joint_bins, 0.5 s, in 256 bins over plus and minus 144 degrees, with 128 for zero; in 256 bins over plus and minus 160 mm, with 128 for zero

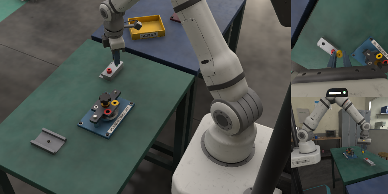R joints 22 35 102 0 43 115, 566 -201 114, 1 -1 -100, -69 72 -1, 18. Torso joints 524. Base. Camera -49 779 1099, 31 -62 -72, -90 -44 0

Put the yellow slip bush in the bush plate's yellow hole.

120 118 142 128 124 136 1 128 128 128 128
